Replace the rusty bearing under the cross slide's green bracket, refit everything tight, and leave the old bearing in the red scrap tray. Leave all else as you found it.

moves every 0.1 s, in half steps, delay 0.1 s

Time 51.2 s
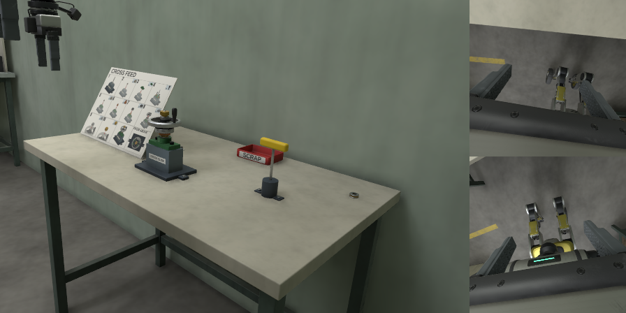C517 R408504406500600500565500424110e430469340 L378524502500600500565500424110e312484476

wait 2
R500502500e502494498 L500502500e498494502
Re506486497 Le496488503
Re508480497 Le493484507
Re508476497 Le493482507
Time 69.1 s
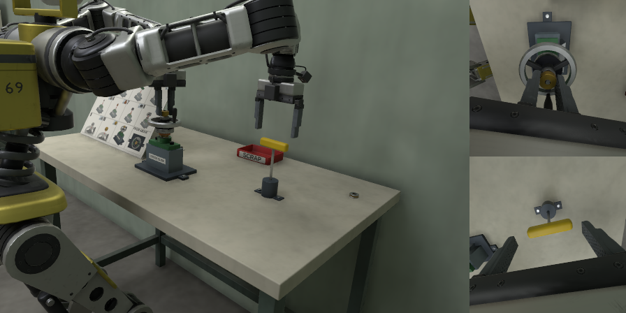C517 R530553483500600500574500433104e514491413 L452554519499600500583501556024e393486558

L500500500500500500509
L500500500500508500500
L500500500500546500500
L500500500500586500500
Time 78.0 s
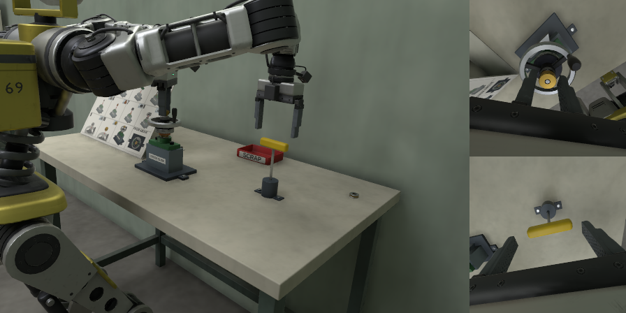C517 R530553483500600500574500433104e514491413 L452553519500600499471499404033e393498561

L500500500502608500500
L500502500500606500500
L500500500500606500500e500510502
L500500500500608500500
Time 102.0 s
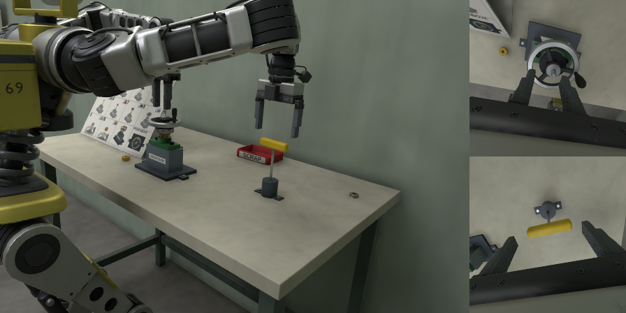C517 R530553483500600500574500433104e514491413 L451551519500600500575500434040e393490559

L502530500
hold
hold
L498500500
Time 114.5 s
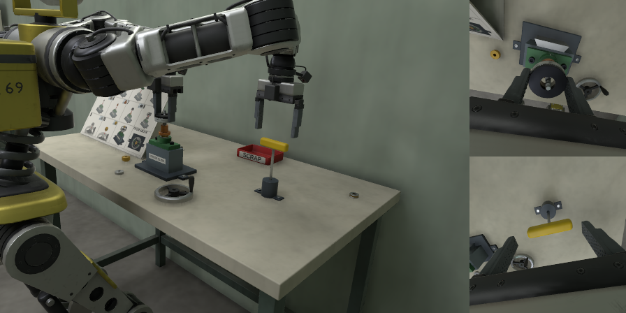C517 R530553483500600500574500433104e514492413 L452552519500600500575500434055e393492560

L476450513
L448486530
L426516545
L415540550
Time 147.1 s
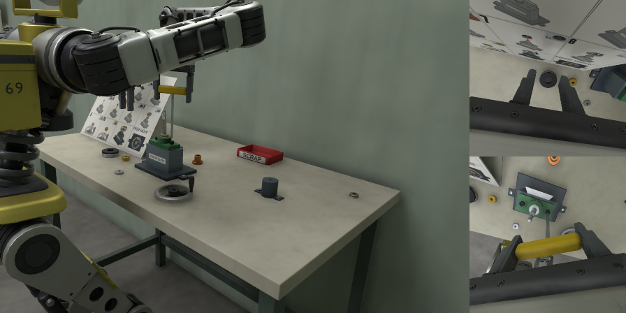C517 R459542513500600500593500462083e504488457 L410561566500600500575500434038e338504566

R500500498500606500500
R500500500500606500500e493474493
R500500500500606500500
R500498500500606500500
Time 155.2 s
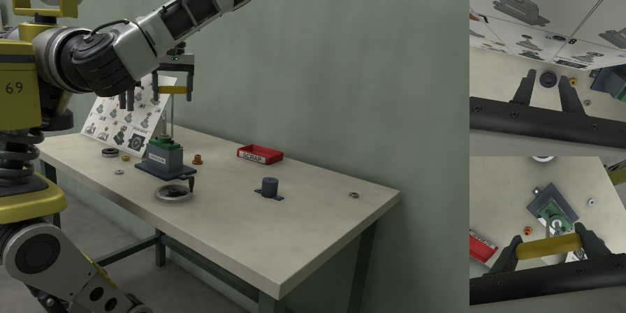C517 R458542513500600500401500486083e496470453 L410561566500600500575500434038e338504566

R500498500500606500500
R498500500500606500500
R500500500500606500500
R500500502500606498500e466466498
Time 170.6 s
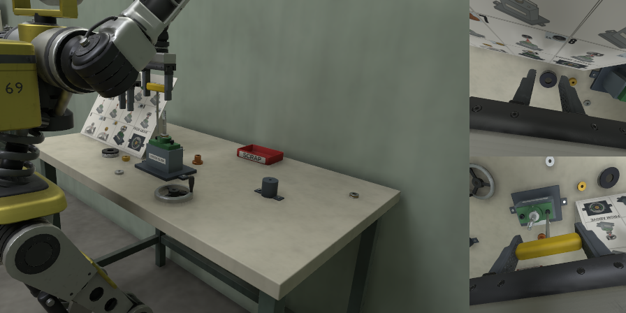C517 R445542524500600500435500576083e474460464 L410561566500600500575500434038e338504566

R500500500500606500500
R500500500500606500500e452474494
R500500500500606500500e460480497
R500498502500598500500e476488499
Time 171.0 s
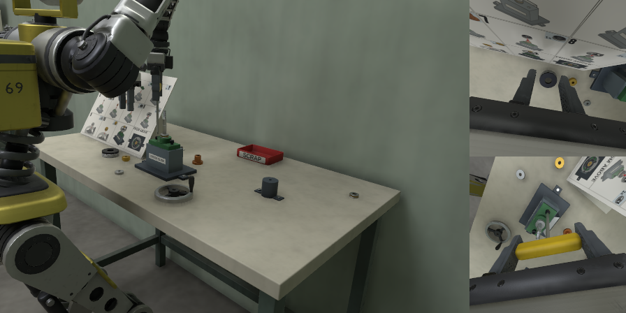C517 R445542524500600500509500600083e465455463 L410561566500600500575500434038e338504566

R500500500500562500500
R500500500
hold
hold
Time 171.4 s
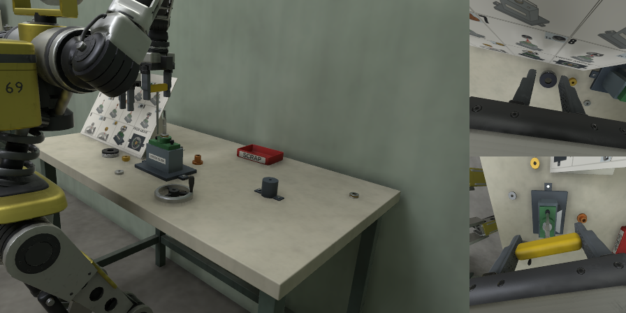C517 R445542525500600500545500589083e463454463 L410561566500600500575500434038e338504566

R500506500500500500500
R498514500
R498518498
R500518500
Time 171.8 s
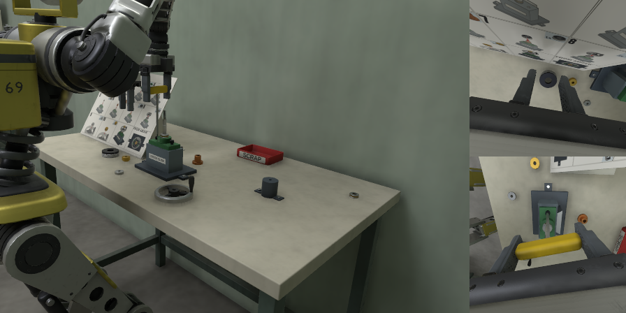C517 R445545524500600500545500589083e463455464 L410561566500600500575500434038e338504566

R500512500
hold
hold
R500506500500454500500
R500506500500410500500
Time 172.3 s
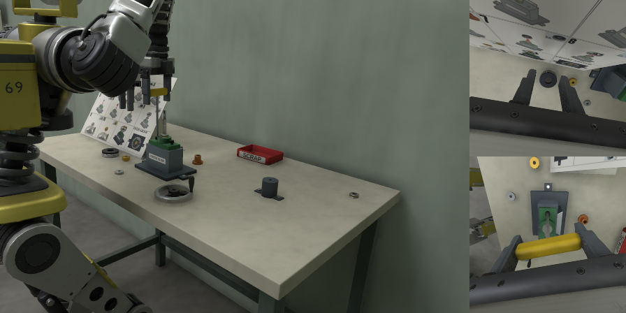C517 R445546524500600500541500591083e465456465 L410561566500600500575500434038e338504566

R500506498500394502500
R500506498500390502500
R500506500500390502500
R500506500498390502500
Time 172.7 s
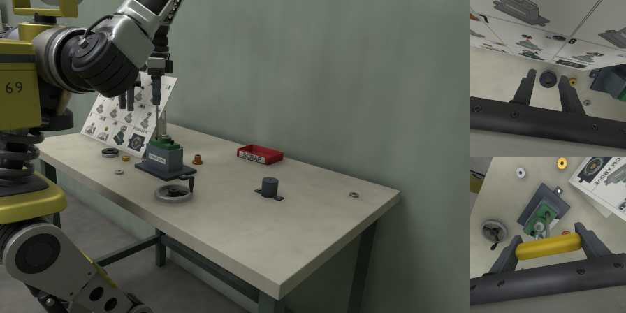C517 R445546524501600500464500593083e475461466 L410561566500600500575500434038e338504566

R500506500500390500500
R500506498500390502500
R502506500500392502500
R502506500500392502500e526530505
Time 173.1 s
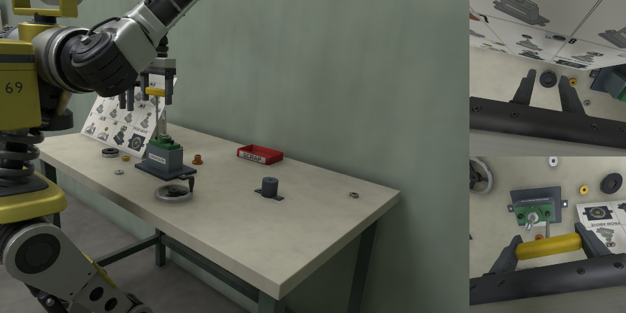C517 R445545524501600500407501537083e483468467 L410561566500600500575500434038e338504566

R502506500500390500500
R500506500500390500500
R502506500500390500500
R502506500500390502500
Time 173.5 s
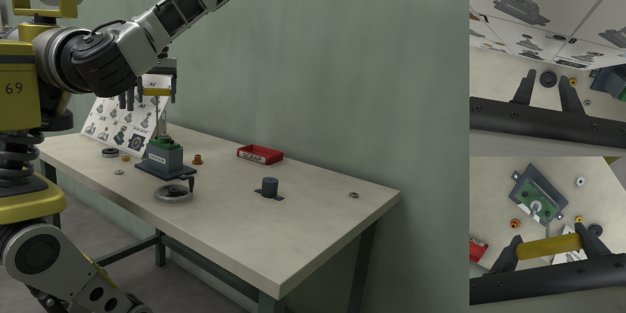C517 R445545524501600500409501458083e487474468 L410561566500600500575500434038e338504566

R502506502500392502500
R502506502500392500500e513526506
R500506502500390500500
R502506502500390502500
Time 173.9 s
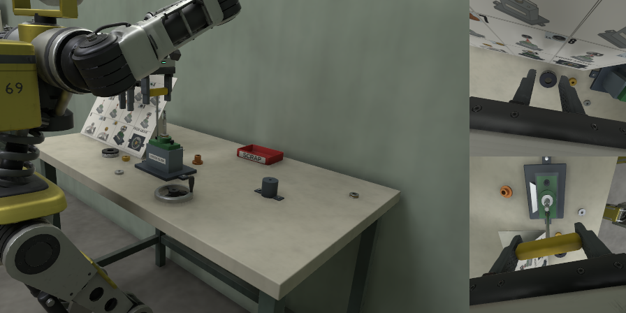C517 R445545524501600500469500405083e490480469 L410561566500600500575500434038e338504566

R502506502500390502500
R500506500500390502500e512524504
R500506500500392500500
R500506502500392500500
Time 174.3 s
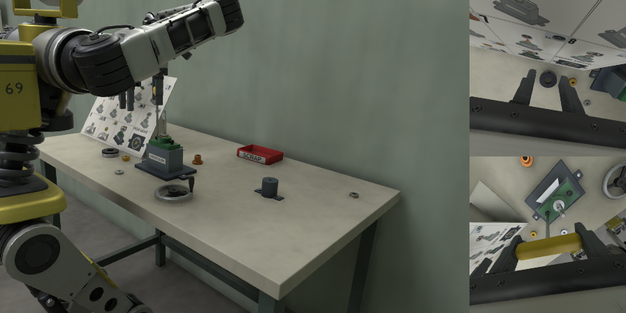C517 R445545524500600500548500413083e493485470 L410561566500600500575500434038e338504566

R500506502500390502500
R500506502500390502500
R500506500500390502500e506518503
R500504500500400502500
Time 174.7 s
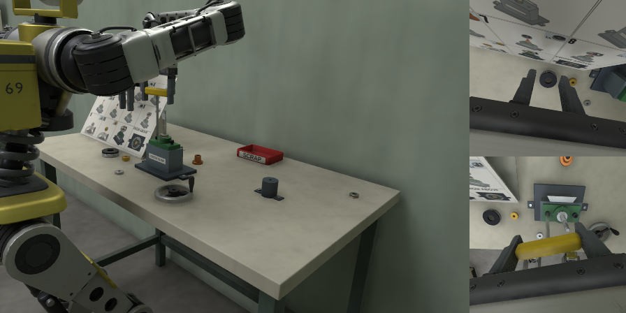C517 R445545524500600500597500476083e494490471 L410561566500600500575500434038e338504566

hold
R500500500500498500500
R500488500500514500500
R500476500500516500500
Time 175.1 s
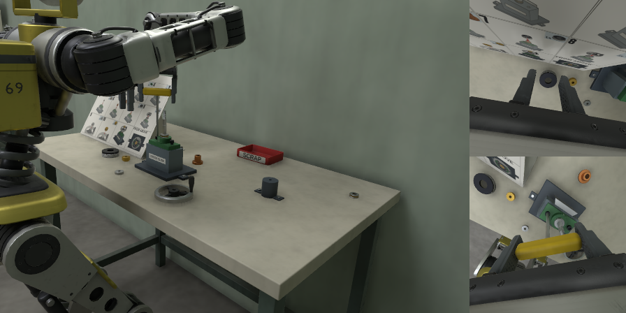C517 R445545524500600500600500504083e494491471 L410561566500600500575500434038e338504566

R500480500500546500500
R500494500500584500500
R500500500500602500500
R500498500500606500500e495476493
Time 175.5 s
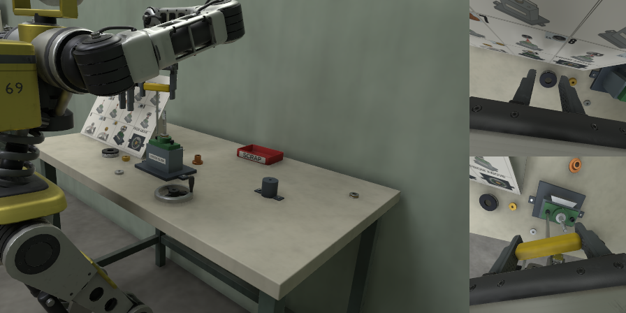C517 R445542524500600500592500460083e493487471 L410561566500600500575500434038e338504566

R500500500500606500500
R500500500502606500500
R500500500502606500500e491474491
R500498498500606500500
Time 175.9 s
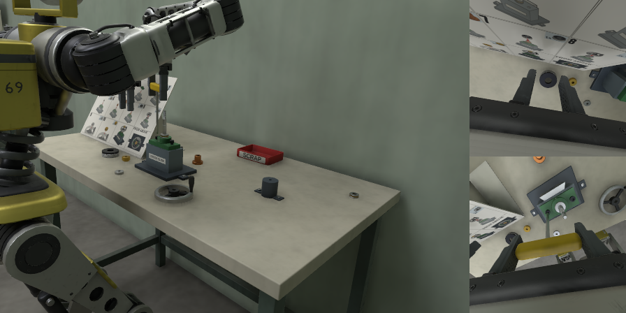C517 R445542524500600500535500406083e492482469 L410561566500600500575500434038e338504566

R500498498500606500500
R500500500500606500500
R500500500500606500500e485470494
R500500500500606500500
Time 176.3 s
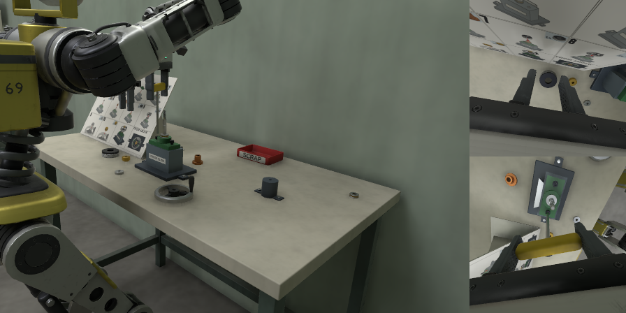C517 R445542524500600500457500410083e489476468 L410561566500600500575500434038e338504566

R500500500502606500500
R500500500502606500500
R498498500500606500500e475468493
R498498500500606500500
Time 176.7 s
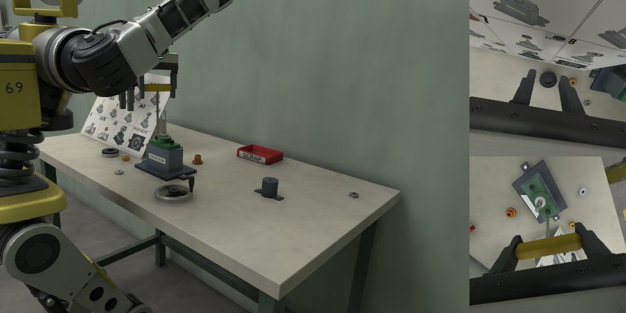C517 R445542524500600500405500469083e485470466 L410561566500600500575500434038e338504566

R500498500500606500500
R500500500500606500500
R500500500500606500500e467468494
R500500500500606500500
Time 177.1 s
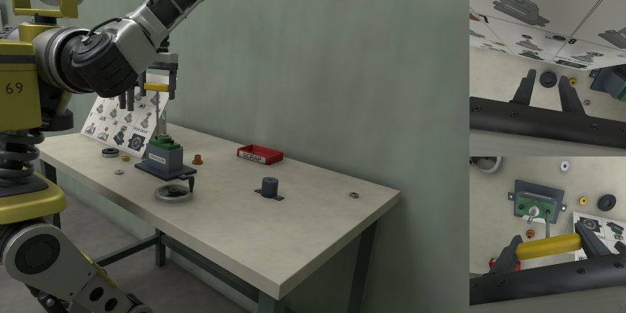C517 R445542524500600500412500547083e479463465 L410561566500600500575500434038e338504566

R500500500500606500500
R500500500500606500500
R500498502500606500500
R500498500500606500500
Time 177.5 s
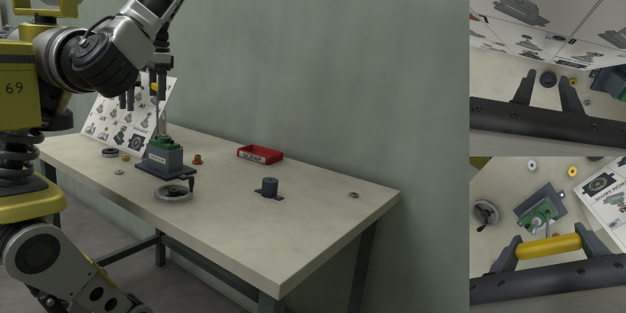C517 R445542524500600500473500596083e471458464 L410561566500600500575500434038e338504566

R500500500500604500500
R500500500500598500500e470486498
R500498500500562500500
hold
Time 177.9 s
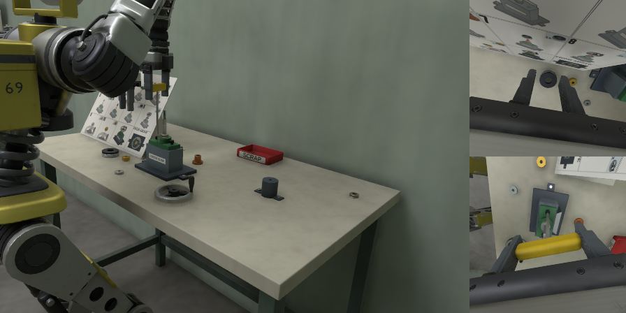C517 R445542524500600500545500589083e464454463 L410561566500600500575500434038e338504566

R500500500500502500500
hold
hold
R500506500
R500514500
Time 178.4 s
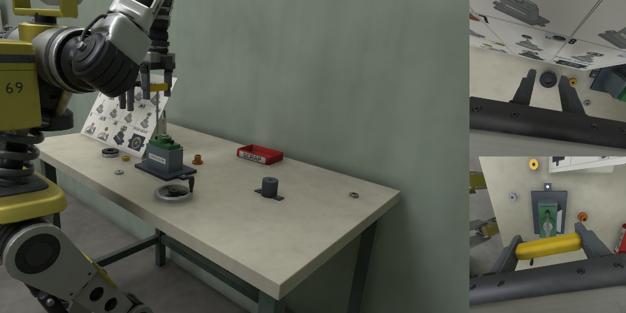C517 R445542524500600500548500588083e464454463 L410561566500600500575500434038e338504566

R500520500
R500518500
R500510500
R500506500
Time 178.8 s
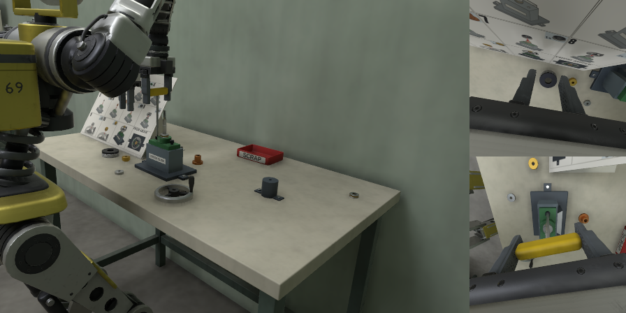C517 R445545524500600500548500588083e464455464 L410561566500600500575500434038e338504566

hold
hold
R500506500500456500500
R500506500500410500500
R500506500500392502500
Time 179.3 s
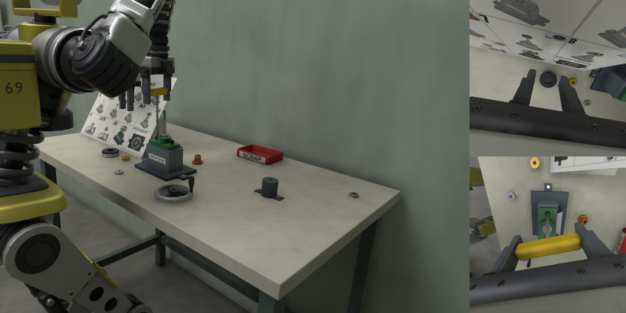C517 R445545524500600500527500596083e468457465 L410561566500600500575500434038e338504566

R500506500500390502500
R500506500500388500500
R500506500500388500500
R500506500500390502500
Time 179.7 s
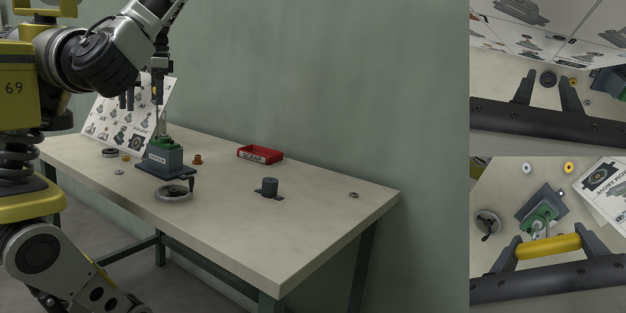C517 R445545524501600500448501585083e477463466 L410561566500600500575500434038e338504566

R502506500500390502500
R502506500500390502500
R502506500500390500500e528530506
R502506500500390500500
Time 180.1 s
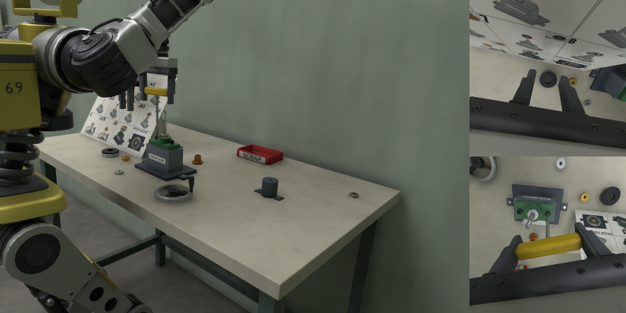C517 R445545524500600499402500520083e484470467 L410561566500600500575500434038e338504566

R502506500500390500500
R502506500500390500500
R502506500500388500500e520528503
R502506500500388500500
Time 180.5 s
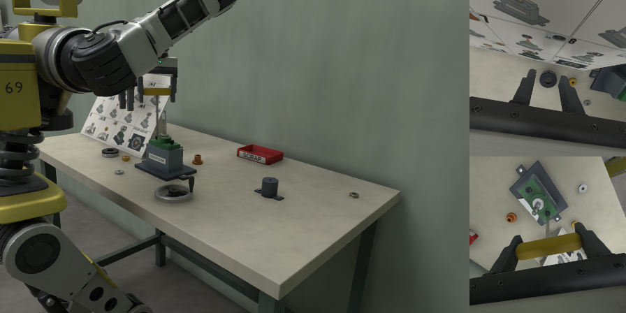C517 R445545524500600500419500442083e489477469 L410561566500600500575500434038e338504566

R502506500500390500500
R502506502500390502500
R502506502500390502500e514526504
R500506502500390500500
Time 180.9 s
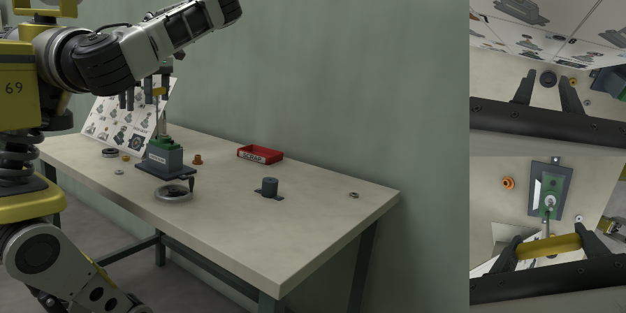C517 R445545524500600500488500401083e492482470 L410561566500600500575500434038e338504566

R500506502502390500500
R500506502502390500500
R500506502500390502500
R500506502500390502500e508522503
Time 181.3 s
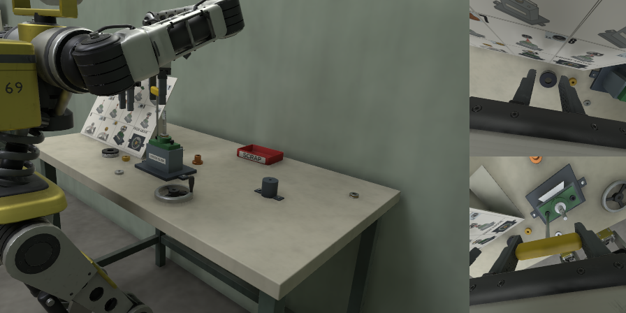C517 R445545524501600500565500424083e493488471 L410561566500600500575500434038e338504566

R500506502500390502500
R500506500502388500500
R500506500500398500500
R500504502500448500500
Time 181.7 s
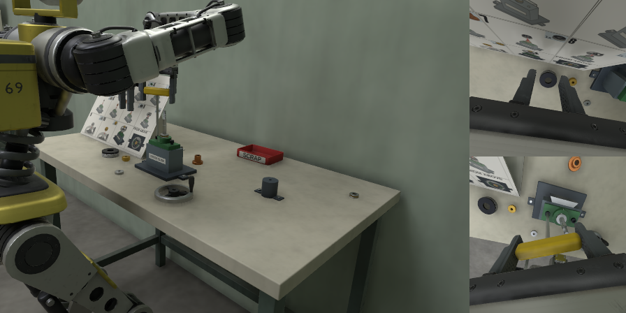C517 R445545524500600500600500495083e494492472 L410561566500600500575500434038e338504566

R500500502500498500500
R500488500500512500500
R500476500502514500500
R500480500502548500500e497478494
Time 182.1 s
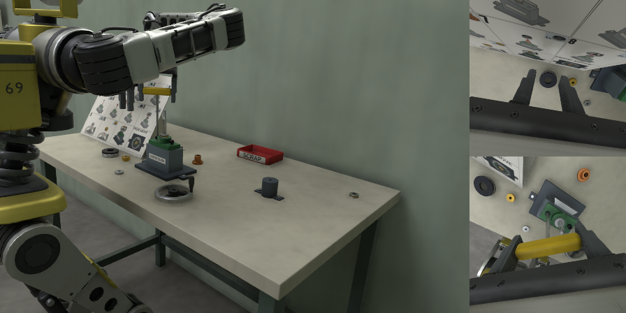C517 R445543525500600500600500502083e494491472 L410561566500600500575500434038e338504566

R500492500500586500500e495476493
R500500500500602502500e495478495
R502500500500604500500
R500500498500606500500
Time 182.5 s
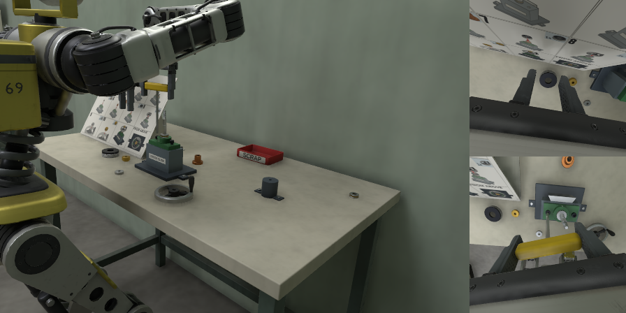C517 R445542525500600500582500443083e493486470 L410561566500600500575500434038e338504566

R500500500500606500500
R500500500500606500500e491474493
R500498500500606500500
R498498500500606500500
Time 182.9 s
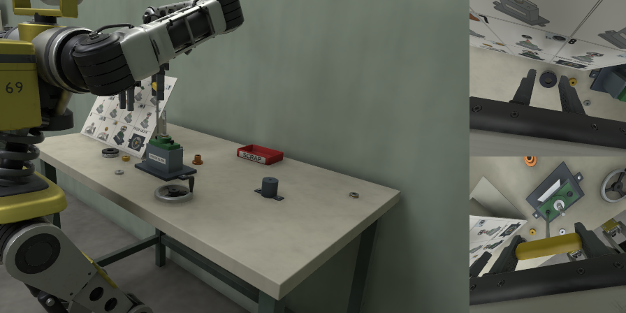C517 R445542524500600500516500401083e491481469 L410561566500600500575500434038e338504566

R500500500500606500500e487472492
R500500500502606500500
R500500500502606500500
R500500498500606500500
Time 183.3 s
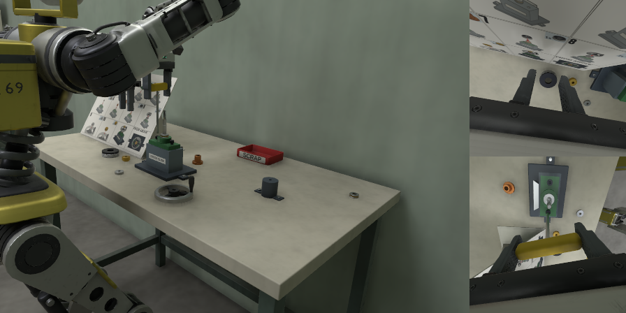C517 R445542524500600500440500420083e488475468 L410561566500600500575500434038e338504566

R500500498500606500500e481470493
R498498500500606500500
R498498500500606500500
R500500502500606500500
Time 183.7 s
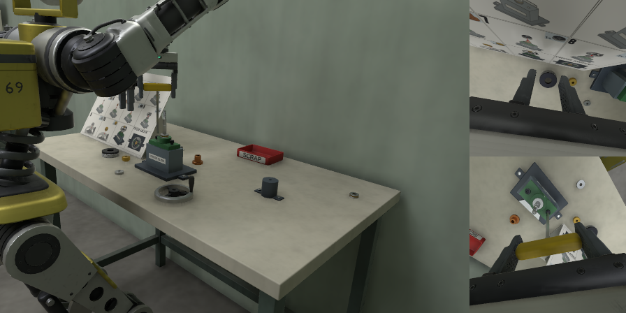C517 R445542524500600500401500488083e484469466 L410561566500600500575500434038e338504566

R500500500500606500500e471468492
R500500500500606500500
R500498500500606500500
R500498500500606500500
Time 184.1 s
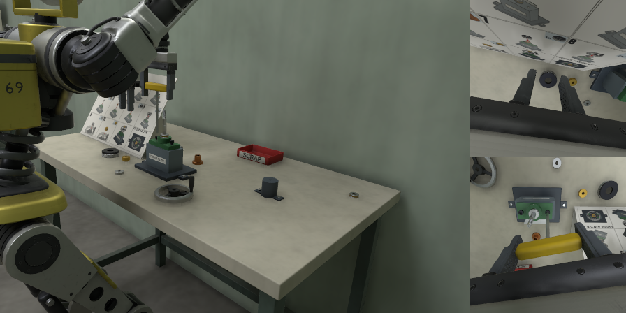C517 R445542524500600500423500564083e478462465 L410561566500600500575500434038e338504566

R500500500500606500500
R500500500500606500500e454472494
R500500500500606500500
R500498502500606500500
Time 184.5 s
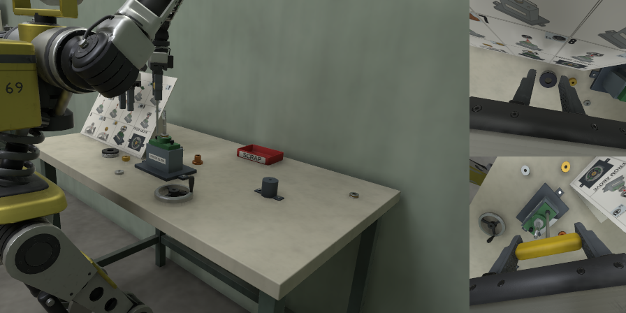C517 R445542524500600500493500600083e469456463 L410561566500600500575500434038e338504566

R500500500500598500500
R500500500500560500500
R500500500500520500500
hold
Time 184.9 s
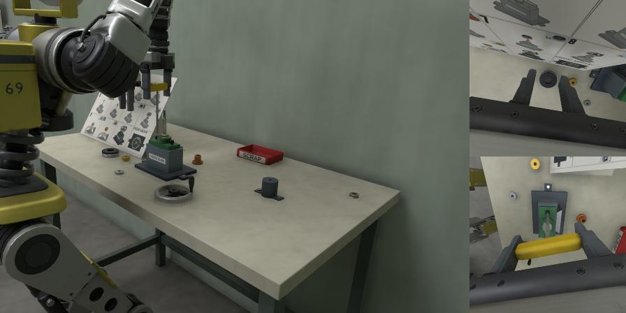C517 R445542524500600500548500588083e463454463 L410561566500600500575500434038e338504566

hold
R500506500
R500514498
R500518498
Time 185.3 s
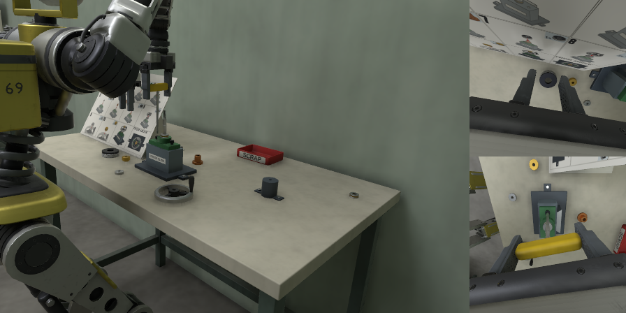C517 R445543524500600500548500588083e463454463 L410561566500600500575500434038e338504566

R500518500
R500512500
hold
hold
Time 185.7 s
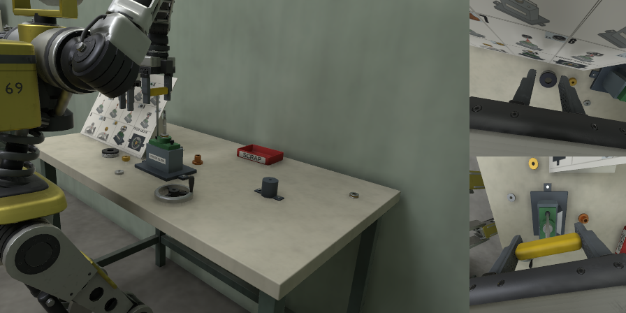C517 R445545524500600500548500588083e463455464 L410561566500600500575500434038e338504566

R500506500500456500500
R500506500500410500500
R500506500500392500500
R500506500500390500500
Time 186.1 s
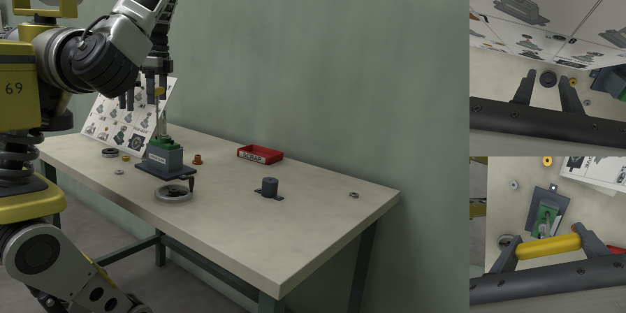C517 R445545524500600500497500600083e469458464 L410561566500600500575500434038e338504566

R500506500500390500500
R502506500500390502500
R502506500500390502500
R502506500500390500500e533528506
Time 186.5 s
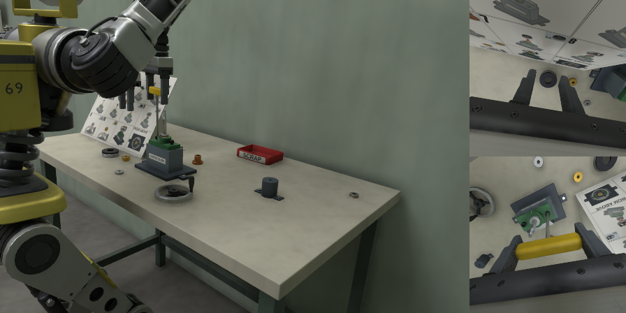C517 R445545524500600500425500566083e479464466 L410561566500600500575500434038e338504566

R500506500500392500500
R502506500500392500500
R502506500500390500500
R502506500500390500500
